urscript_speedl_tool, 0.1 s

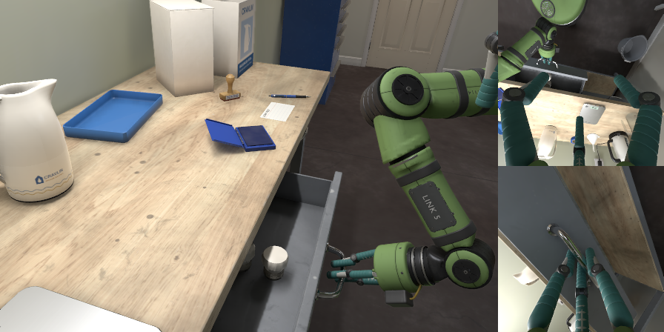R 192 544 507, -72 56 40, 54 82 -18, 19. L 255 111 281, 0 100 0, 39 0 -92, 102. Camera 594, 2 52 85, 100 -4 0

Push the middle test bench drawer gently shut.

speedl(in_tool([-0.033, -0.112, 0.174, 0.16, -0.02, 0.04]), a=5) # right
rq_move(255) # right
speedl(in_tool([0.000, 0.000, 0.000, 0.00, 0.00, 0.00]), a=5) # left
rq_move(0) # left
